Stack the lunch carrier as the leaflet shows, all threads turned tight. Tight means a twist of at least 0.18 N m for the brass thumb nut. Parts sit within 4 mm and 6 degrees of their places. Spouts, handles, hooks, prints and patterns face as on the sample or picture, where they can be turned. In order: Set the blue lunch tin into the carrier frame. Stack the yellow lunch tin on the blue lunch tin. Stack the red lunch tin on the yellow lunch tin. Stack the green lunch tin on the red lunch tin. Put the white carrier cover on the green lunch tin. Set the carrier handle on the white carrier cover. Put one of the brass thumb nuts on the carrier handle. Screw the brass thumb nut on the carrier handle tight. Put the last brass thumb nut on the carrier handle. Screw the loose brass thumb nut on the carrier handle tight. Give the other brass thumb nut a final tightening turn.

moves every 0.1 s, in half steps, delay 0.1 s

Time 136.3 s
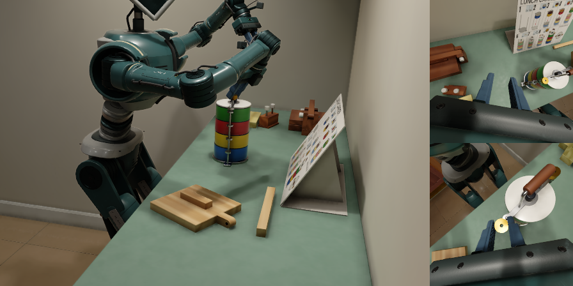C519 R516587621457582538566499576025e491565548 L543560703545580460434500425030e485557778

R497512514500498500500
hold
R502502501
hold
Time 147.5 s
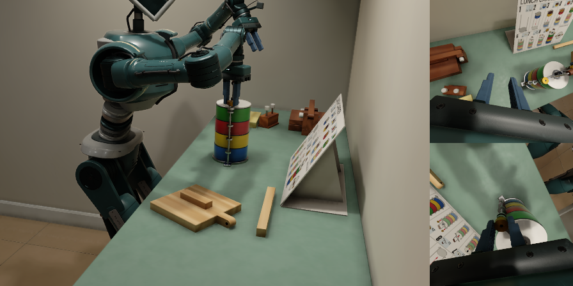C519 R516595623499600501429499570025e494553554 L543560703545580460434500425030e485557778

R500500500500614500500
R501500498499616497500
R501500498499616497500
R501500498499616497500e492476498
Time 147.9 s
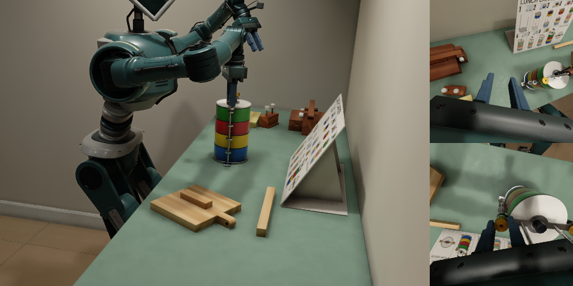C519 R516595623498600501502499600025e493549553 L543560703545580460434500425030e485557778

R501500498499616497500
R501500498499618497500
R501502498498616499500
R501502498498616499500e492474503
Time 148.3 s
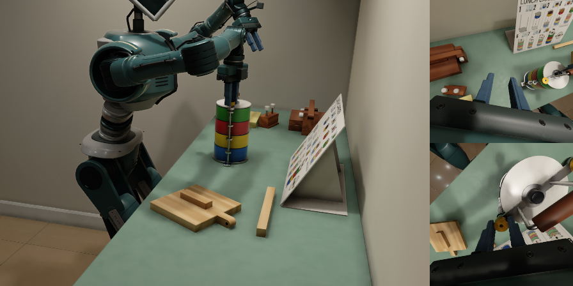C519 R516595623498600501575501566025e491545553 L543560703545580460434500425030e485557778

R501502498499616497500
R499502497496616498500
R499502497496616498500
R499502497496616498500e491472504
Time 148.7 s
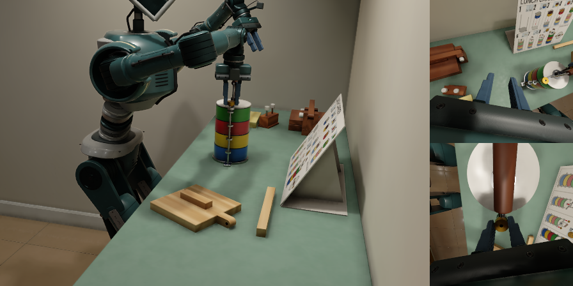C519 R516595624498600501600502499025e490541553 L543560703545580460434500425030e485557778

R500502496496616498500
R500502496496616498500
R500502496496616498500
R500502496496616498500e488466510
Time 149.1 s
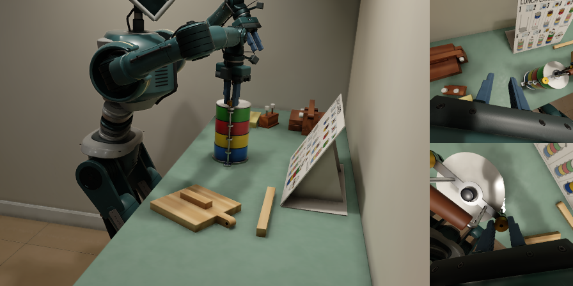C519 R516595624498600502559503419025e488536554 L543560703545580460434500425030e485557778

R500502496496616498500
R500502496496616498500
R500502496496616500500
R500502496496616500500
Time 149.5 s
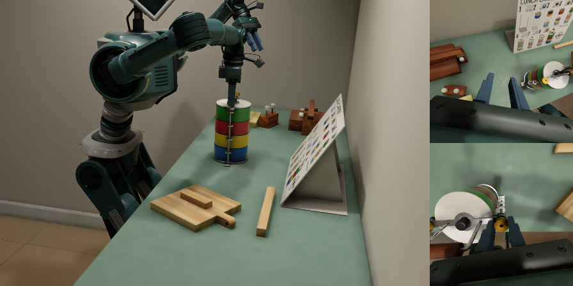C519 R516595624499600503491503400025e486531555 L543560703545580460434500425030e485557778

R500502496494616499500e485462519
R500502496496616500500
R498504495496616500500
R498504495496616500500
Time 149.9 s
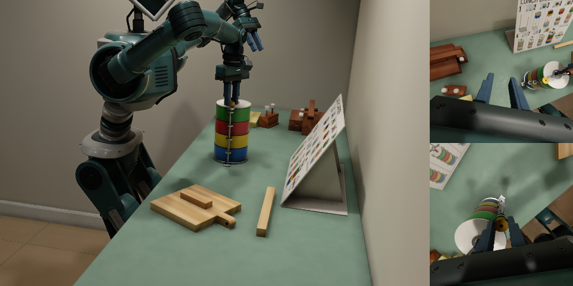C519 R516595624499600502420501440025e483524558 L543560703545580460434500425030e485557778

R498504495496614500510e484462526
R500504496497584501505
R499502497497538501500
R500500500499476502500
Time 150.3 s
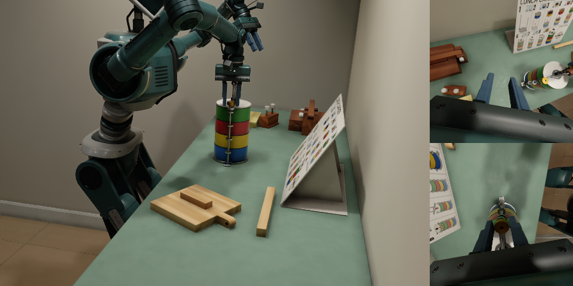C519 R516595623499600501400499504030e479518562 L543560702545580460434500425030e485557778

R500498500499422502500
R500500500499392502500
R500500500500384500500
R501500503502384501500
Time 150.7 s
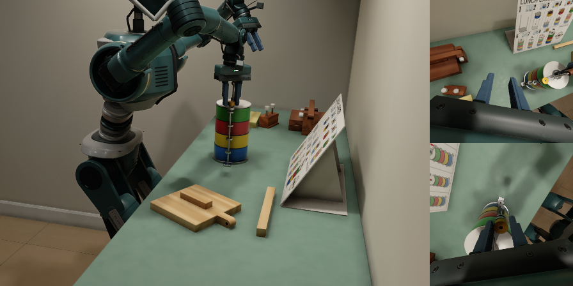C519 R516595623499600500419499442030e483523558 L543560703545580460434500425030e485557778

R499500502501384503500e513528489
R500500500499384502500
R500500500499384502500
R500500500501384503500
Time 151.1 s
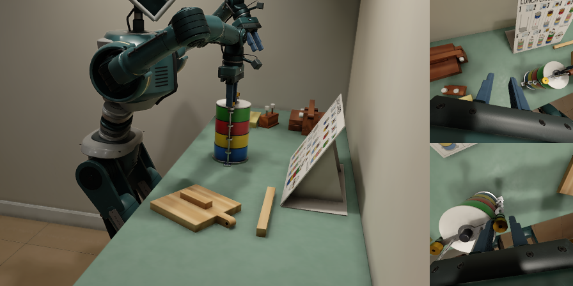C519 R516595623499600500478500402030e485528557 L543560703545580460434500425030e485557778

R500500500501384503500
R500500500502384501500e509524491
R499500502502384501500
R499500502500384500500
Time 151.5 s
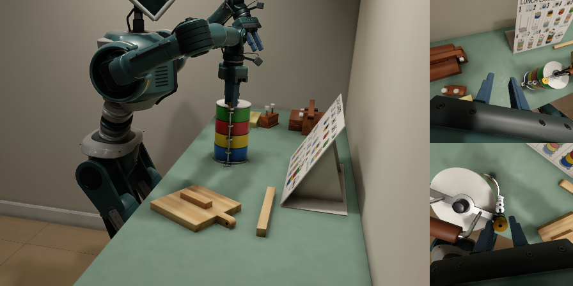C519 R516595623499600501557501418030e487534555 L543559703545580460434500425030e485557778

R500500500499384502500
R500500500499384502500e508522497
R500500500501384503500
R500500500502384501500
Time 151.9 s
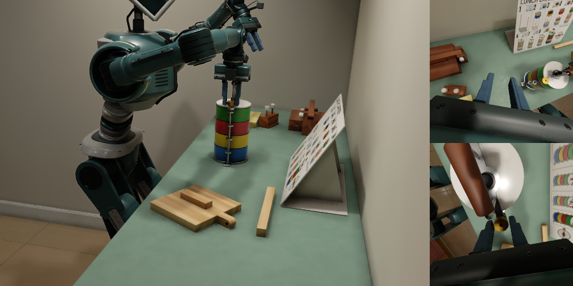C519 R516595623499600500600501497030e490541554 L543560703545580460434500425030e485557778

R502500501502384501500
R500500500499384502500e507518499
R500500500499384502500
R499500502499384502500
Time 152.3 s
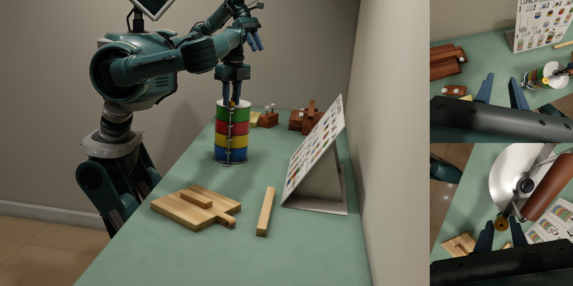C519 R516595623499600500577501564030e491545553 L543560702545580460434500425030e485557778

R499500502502384501500
R500500500500384500500e504516500
R500500500499384502500
R500500500499384502500
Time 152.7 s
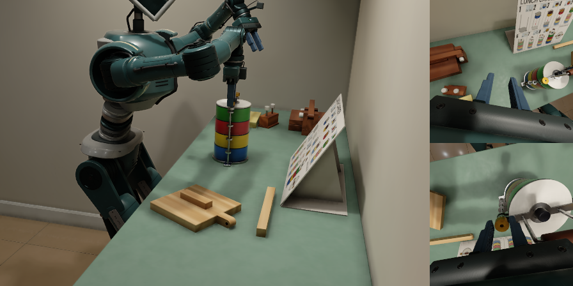C519 R516595623499600501505499600030e492549553 L543560703545580460434500425030e485557778

R502500501499384502500
R500502500500384500500e504516500
R500500500499384502500
R500500500499416502500
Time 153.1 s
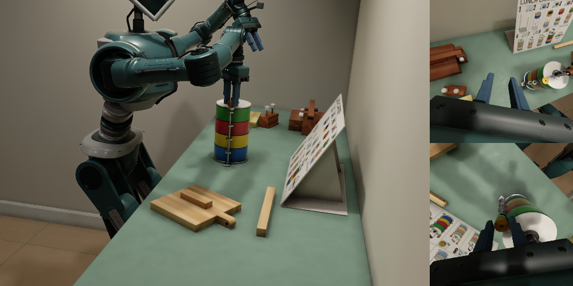C519 R516595623499600500430499571030e494553553 L543559703545580460434500425030e485557778

R500500500500462500500
R500500500
hold
R500500500500500500487
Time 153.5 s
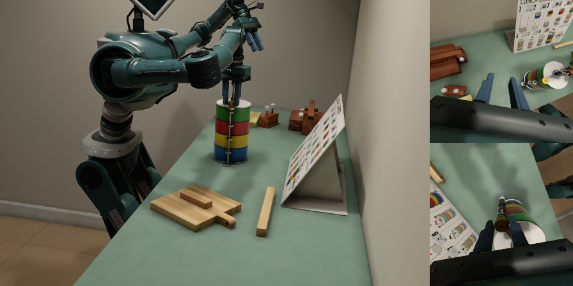C519 R516595623499600500413499550030e494554554 L543560703545580460434500425030e485557778

hold
hold
hold
R500500500500502500500
R500500500500534500500
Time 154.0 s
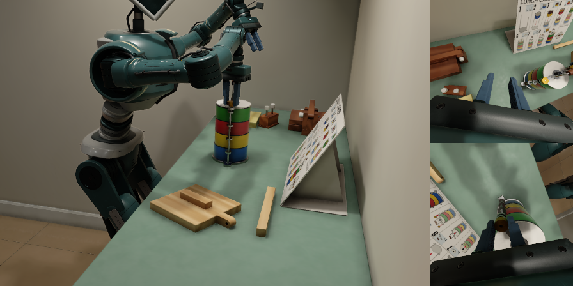C519 R516595623499600500413499550025e494554554 L543560703545580460434500425030e485557778

R500500500500578500490
R500500500500606500500e493478496
R500500500501614498500
R501500498501616498500
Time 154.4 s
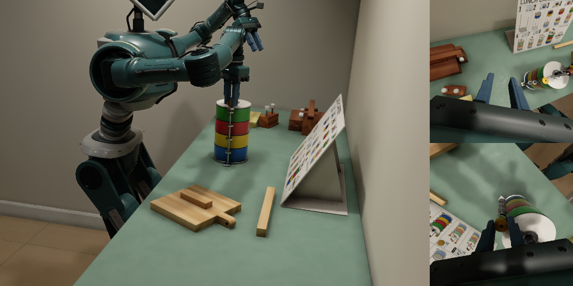C519 R516595623499600500453499588025e493551553 L543560703545580460434500425030e485557778

R501500498501616498500
R501500498499616497500
R501500498499616497500e493476501
R501500498499616497500
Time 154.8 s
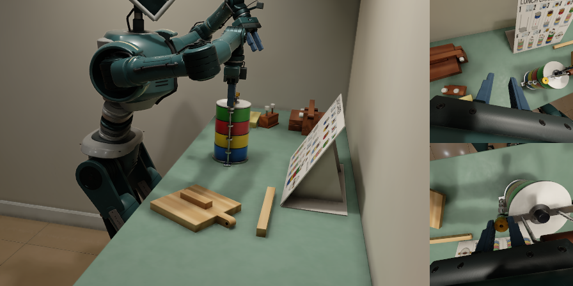C519 R516595623498600501523500597025e492549553 L543560703545580460434500425030e485557778

R501502498497616496500
R501502498497616496500
R502502496497616496500e492474503
R500502496498616499500
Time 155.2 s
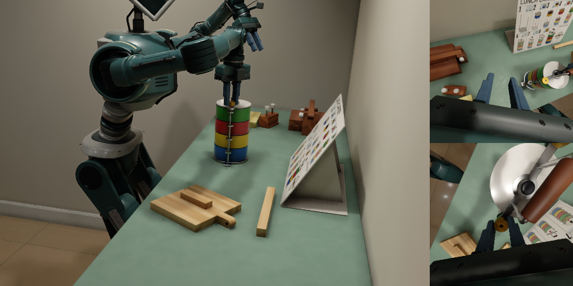C519 R516595623498600501587501549025e491545553 L543560703545580460434500425030e485557778

R500502496496616498500
R500502496496616498500e491472504
R500502496496616498500
R500502496496616498500
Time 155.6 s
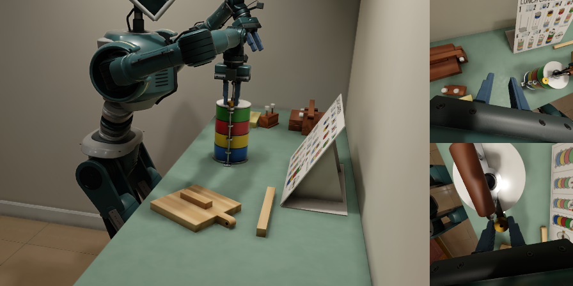C519 R516595624498600502595502469025e489539554 L543560703545580460434500425030e485557778

R500502496496616498500
R500502496496616498500e488468510
R500502496496616498500
R500502496496616498500
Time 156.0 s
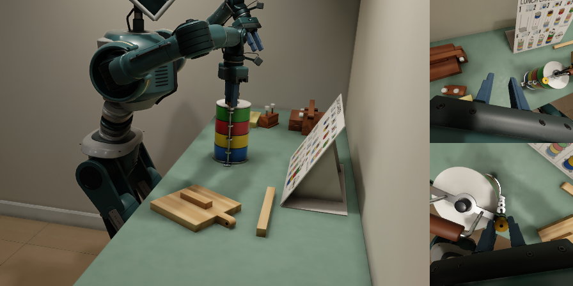C519 R516595624498600502542503409025e487534554 L543560703545580460434500425030e485557778

R498502495496616500500
R498502495496616500500e487464516
R498502495496616500500
R498502495496616500500
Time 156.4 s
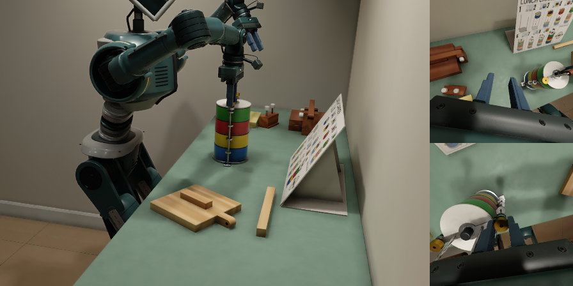C519 R516595624499600503461502408025e484528556 L543560703545580460434500425030e485557778

R498504495496616500500
R498504495496616500500
R498504495495614502510
R498504495495584502505
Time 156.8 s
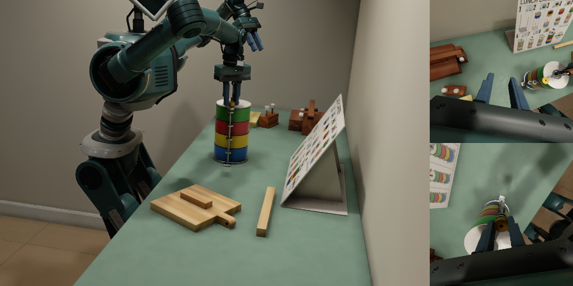C519 R516595624500600503406501466025e481522559 L543560703545580460434500425030e485557778

R501500498
R500498500500476500500e502500501
R500500500500422500500
R500500500499392502500
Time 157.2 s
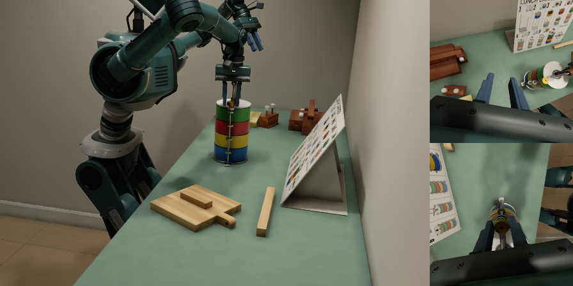C519 R516595623499600501401499488030e481520560 L543560703545580460434500425030e485557778

R499500502499384502500
R501500503501384503500
R499500502502384501500
R500500500502384501500
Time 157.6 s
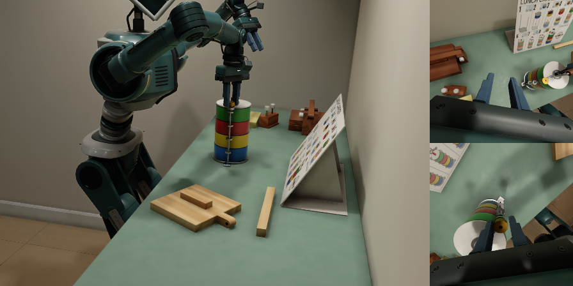C519 R516595623499600500441499419030e485528557 L543560703545580460434500425030e485557778

R500500500499384502500e510526489
R500500500499384502500
R500500500499384502500
R500500500501384503500
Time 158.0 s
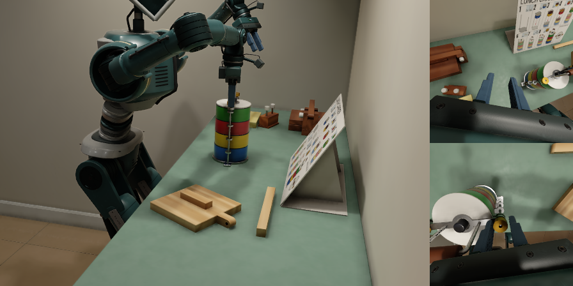C519 R516595623499600500509500400030e486532555 L543560703545580460434500425030e485557778

R500500500502384501500e508524493
R500500500502384501500
R500500500500384500500
R500500500499384502500
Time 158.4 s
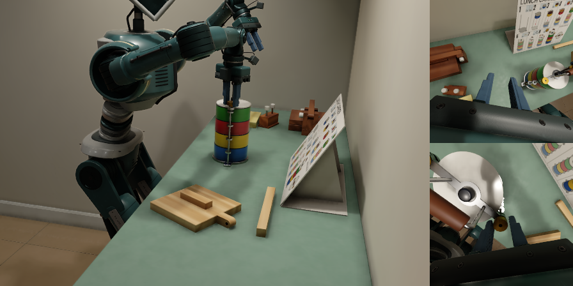C519 R516595623499600501580501440030e488537554 L543560703545580460434500425030e485557778

R500500500499384502500e507520499
R499500502501384503500
R499500502501384503500
R502500501499384502500
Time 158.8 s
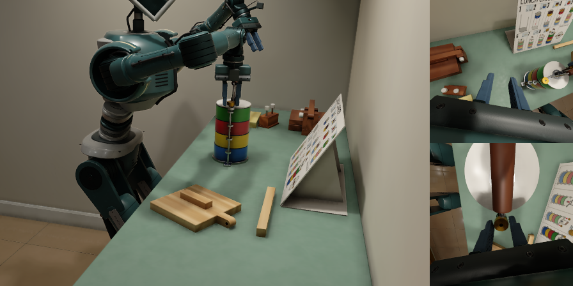C519 R516595623499600500598501518030e490542553 L543560703545580460434500425030e485557778

R502500501500384500500e507518499
R500500500502384501500
R500500500501384503500
R500502500499384502500
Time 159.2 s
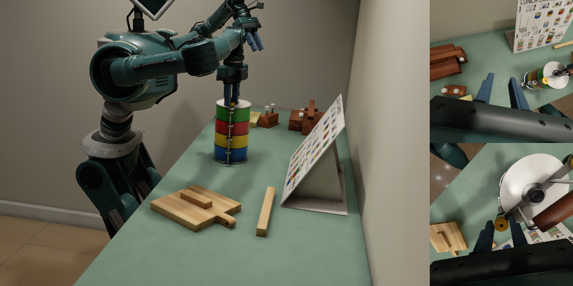C519 R516595623499600501553500585030e492547553 L543559703545580460434500425030e485557778

R499500502500384500500e505516503
R500500500500384500500
R500500500499384502500
R500500500499384502500
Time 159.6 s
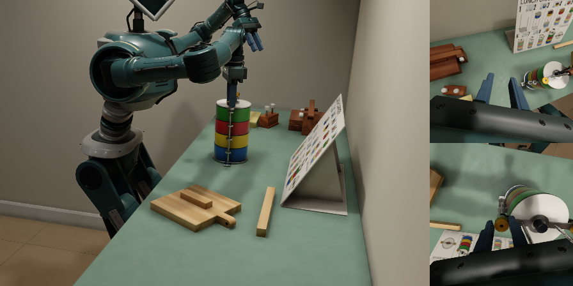C519 R516595623499600501474499596030e493551553 L543560703545580460434500425030e485557778

R500500500499386502500e504510502
R500500500500416500500
R500500500500460500500
hold
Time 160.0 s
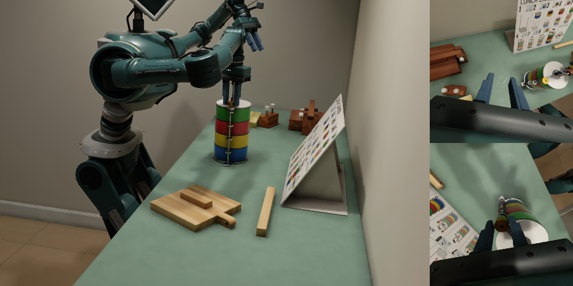C519 R516595623499600500415499553030e494554554 L543560703545580460434500425030e485557778

hold
R500500500500502500487
hold
hold
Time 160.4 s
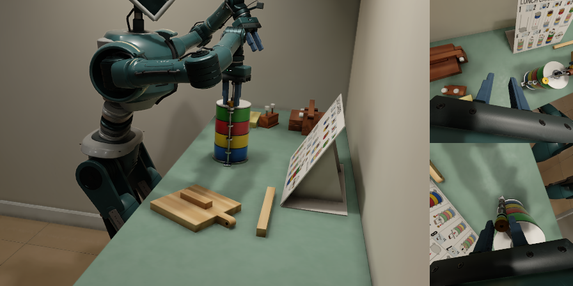C519 R516595623499600501413499549026e494554554 L543560703545580460434500425030e485557778

hold
R500500500500502500500
R500500500500530500500
R500500500500572500500
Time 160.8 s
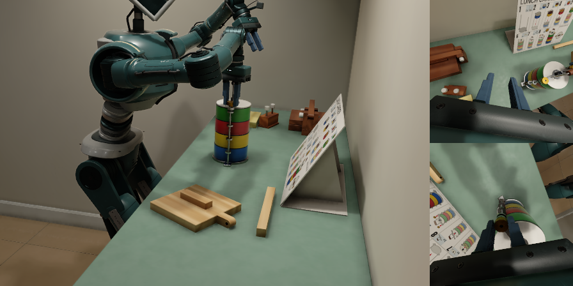C519 R516595623499600501414499551025e494554554 L543560703545580460434500425030e485557778

R500500500501600498500
R501500498499608497500
R501500498499608497500e494478499
R501500498499608497500
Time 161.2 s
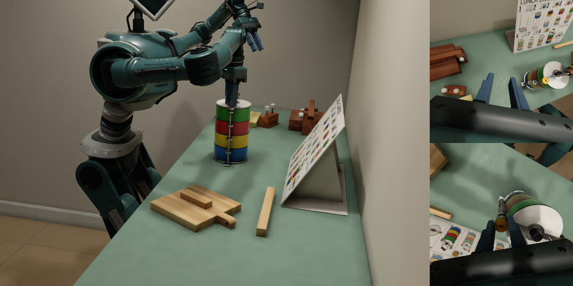C519 R516595623498600501476499597025e493551553 L543560703545580460434500425030e485557778

R501500498499608497500
R501500498499608497500
R501500498497610496500e493474501
R501500498497610496500
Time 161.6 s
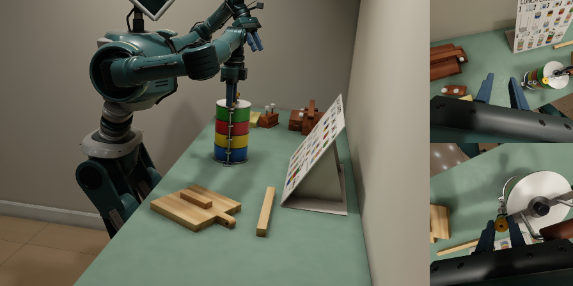C519 R516595623498600501542499591025e492549553 L543560703545580460434500425030e485557778

R501500498496608498500
R502500496498608499500
R502500496498608499500
R500502496498610499500e492476503
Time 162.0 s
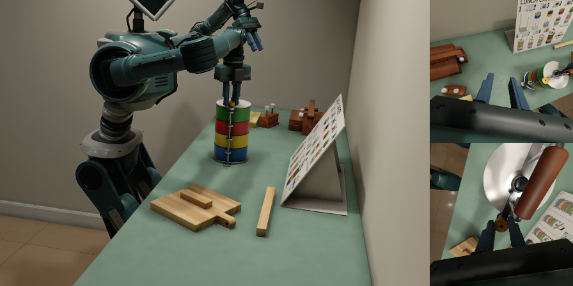C519 R516595623498600501593501536025e491545553 L543560703545580460434500425030e485557778

R500502496496610498500
R500502496496608498500
R500502496496608498500e491474504
R500502496496608498500
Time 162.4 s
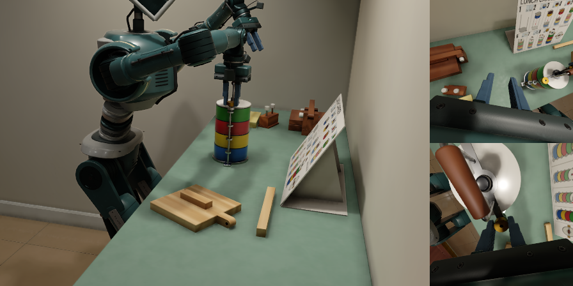C519 R516595624498600502587502451025e489539554 L543560703545580460434500425030e485557778

R500502496496610498500
R500502496496608498500
R500502496496608498500e490468511
R500502496496610498500
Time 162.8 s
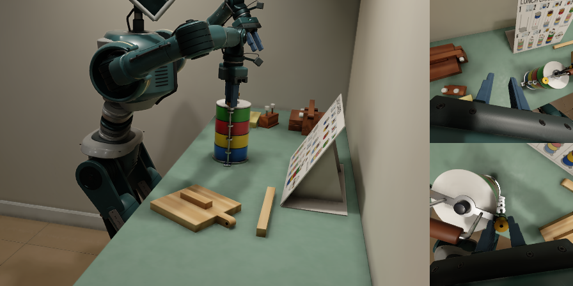C519 R516595624499600502528503404025e487534554 L543560703545580460434500425030e485557778

R500502496496610500500
R500502496496608500500
R500502496496608500500
R498502495496608500500e486464518
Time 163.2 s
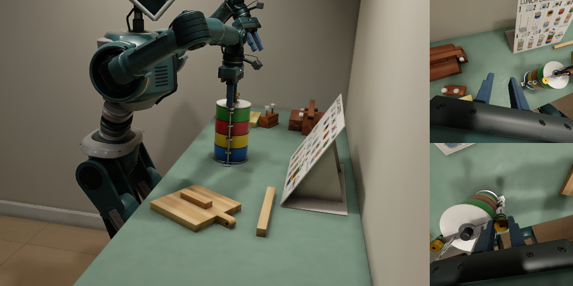C519 R516595624499600502453502412025e485529556 L543560703545580460434500425030e485557778

R498502495496608500500
R498502495496610500500
R500502496496610500500
R500504496496608500510
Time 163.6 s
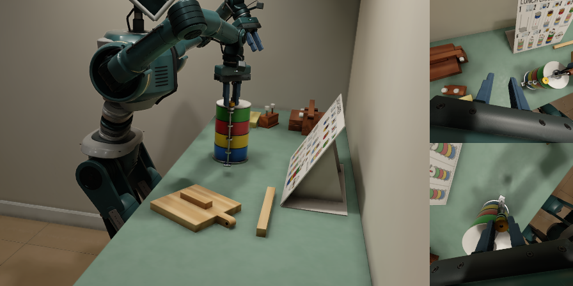C519 R516595624500600502408500461025e482524558 L543560703545580460434500425030e485557778

R500502496497576501505
R500502496497534501500
R498500499497476501500
R499500502499424502500
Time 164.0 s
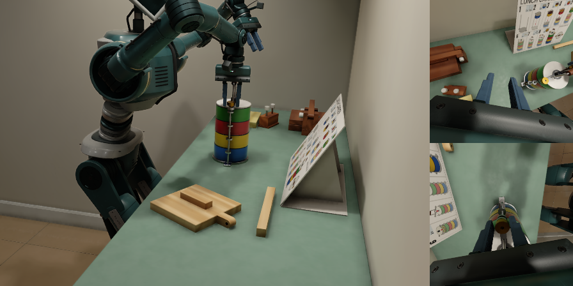C519 R516596623499600501400499497030e481520560 L543560703545580460434500425030e485557778

R499500502501392503500
R500500500499384502500e514528487
R500500500500384500500
R499500502501384503500
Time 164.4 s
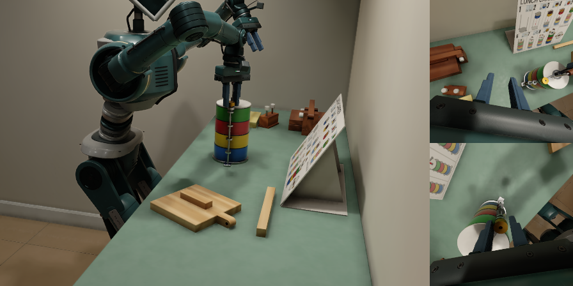C519 R516596623499600500425499434030e483525558 L543560702545580460434500425030e485557778

R500500500501384503500
R502500501500384500500
R500500500500384500500e511524492
R500500500499384502500
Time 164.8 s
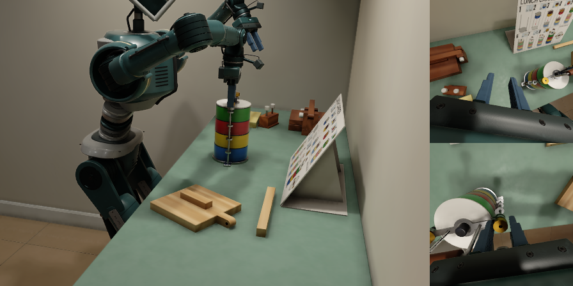C519 R516596623499600501498500400030e486531555 L543560703545580460434500425030e485557778

R500500500501382503500
R502500501501384503500
R500500500502384501500e507522495
R499500502500384500500
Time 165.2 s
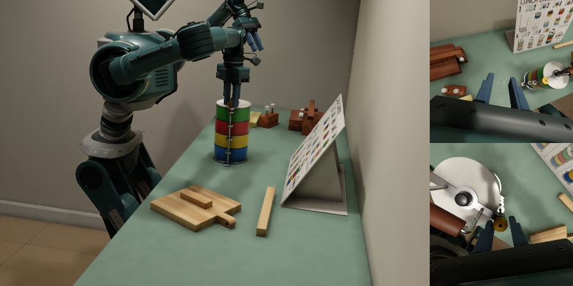C519 R516596623498600500572501431030e488537554 L543560702545580460434500425030e485557778

R500500500499384502500
R500500500501384503500
R500500500501384503500
R500500500502384501500e505520498
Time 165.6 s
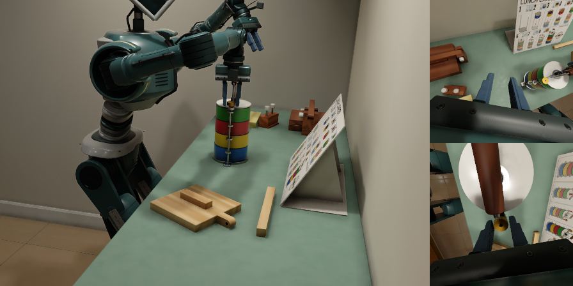C519 R516596623498600501600502506030e490542553 L543560703545580460434500425030e485557778

R500500500500384500500
R500500500500384500500
R500500500499382502500
R499500502499384502500e506516501
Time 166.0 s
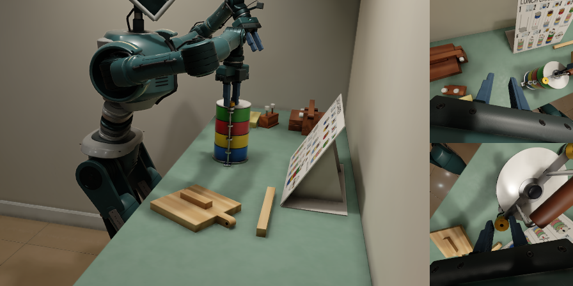C519 R516595623499600501563500578030e492546553 L543560703545580460434500425030e485557778

R499498502499384502500
R500498500499384502500
R502500501501384503500
R502500501502384501500e503514499
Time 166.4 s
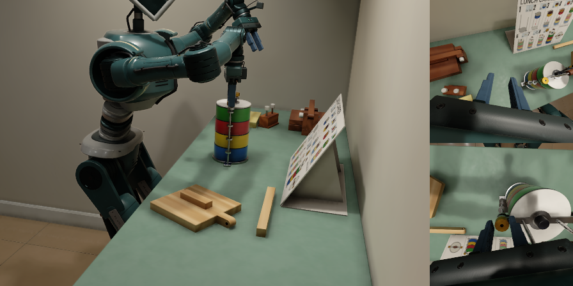C519 R516595623499600500485500599030e493550553 L543560703545580460434500425030e485557778

R500500500500384500500
R498500499500386500500
R499500502499416502500
R500500500500460500500
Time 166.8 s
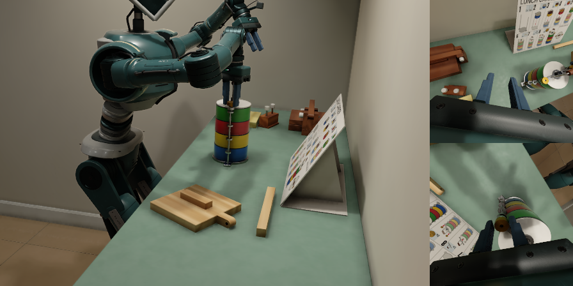C519 R516595623499600501416499554030e494555554 L543560703545580460434500425030e485557778

hold
hold
R500500500500502500486
hold
